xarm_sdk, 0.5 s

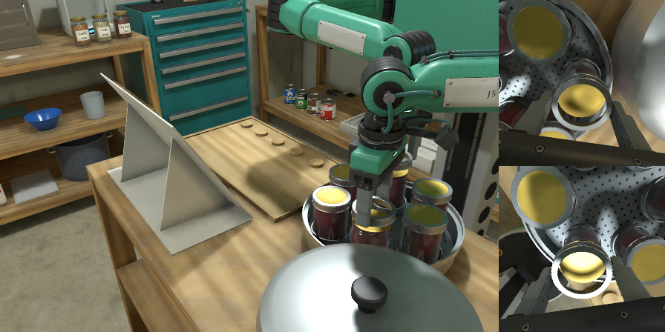R 496 158 918, 0 0 -100, 94 -33 0, 70. L 662 251 917, 0 1 -100, 95 32 0, 71. Base. Camera 1136 624 1326, -47 -74 -49, -83 56 -5
right.set_servo_cartesian([496.2, 158.0, 917.9, -179.8, 0.0, 70.8])
right.set_gripper_position(543)
left.set_servo_cartesian([661.5, 251.2, 916.8, -180.0, -0.3, 108.9])
left.set_gripper_position(546)
base.move(0.0, 0.0, 0.0)

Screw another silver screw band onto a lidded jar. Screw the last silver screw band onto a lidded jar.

right.set_servo_cartesian([496.7, 154.5, 917.9, -179.8, 0.0, 70.8])
right.set_gripper_position(480)
left.set_servo_cartesian([661.5, 250.8, 917.0, -180.0, -0.4, 108.8])
left.set_gripper_position(469)
